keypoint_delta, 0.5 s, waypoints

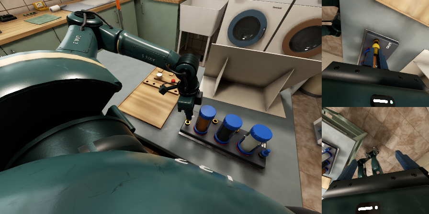R 444 225 -140, 2 100 0, 31 -1 -95, 110. L 113 424 324, 18 98 -7, 36 -1 93, 11. Base. Head 50 49. Camera 519, 0 76 65, 100 0 0

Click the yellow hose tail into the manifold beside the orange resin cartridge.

R500500500 L501509501496500490504500511 B500500500 E499500
